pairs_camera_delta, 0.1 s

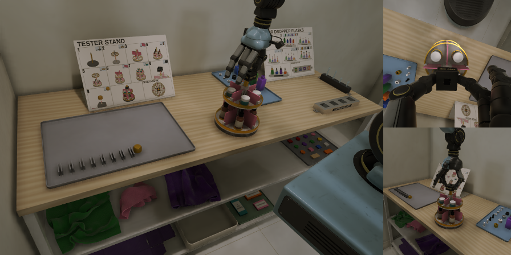R 229 -222 1044, -12 80 59, -74 32 -59, 42, tips 0 -34 175, 30 100 175, 0 31 178, -30 94 176. Camera 684, 10 -80 -60

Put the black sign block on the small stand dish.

position x=-1 y=+9 z=+7 rotation rx=+0.0 ry=+0.2 rz=+0.2 grip=-15 thumb thumb_x=+0 thumb_y=+19 thumb_z=-6 index index_x=+0 index_y=+0 index_z=+0 middle middle_x=+0 middle_y=-29 middle_z=-10 ring ring_x=+0 ring_y=+0 ring_z=+0
